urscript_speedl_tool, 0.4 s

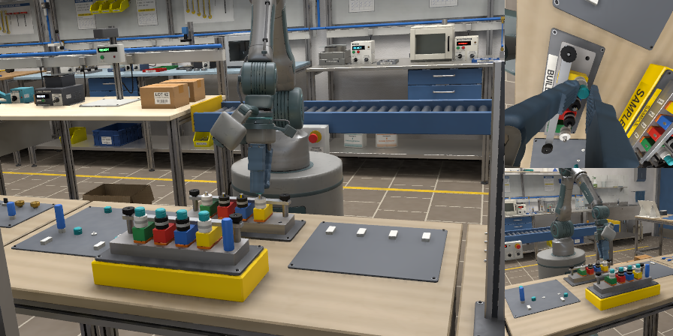R -12 388 1320, -8 98 -19, -33 -20 -92, 18. Base. Camera 496, -2 25 97, 100 6 0

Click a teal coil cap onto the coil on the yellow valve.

speedl(in_tool([-0.001, -0.003, 0.008, -0.02, -0.01, 0.00]), a=5)
rq_move(230)
set_base([0.000, 0.000, 0.000])
